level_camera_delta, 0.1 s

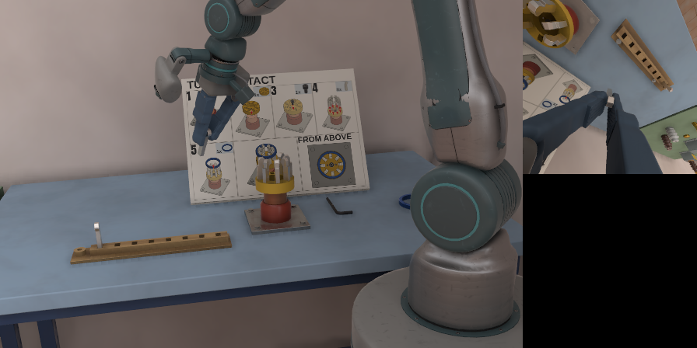R -130 294 1127, -31 92 24, -79 -11 -60, 7. Camera 491, -1 32 95, 100 4 0

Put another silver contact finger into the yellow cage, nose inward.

R556504528492483479493
